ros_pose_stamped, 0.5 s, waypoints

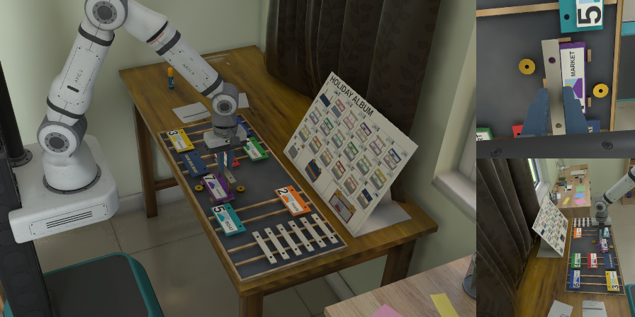R 463 -189 101, 0 -1 -100, -100 1 0, 15. Camera -32 -1389 1112, 32 73 -60, 92 -40 1
pose: {position: {x: 0.4626, y: -0.1895, z: 0.1013}, orientation: {x: 0.705, y: -0.709, z: 0.001, w: 0.003}}
gripper: {position: 0.0148}

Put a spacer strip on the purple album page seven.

pose: {position: {x: 0.4645, y: -0.1729, z: 0.1011}, orientation: {x: 0.705, y: -0.709, z: -0.001, w: 0.001}}
gripper: {position: 0.0000}
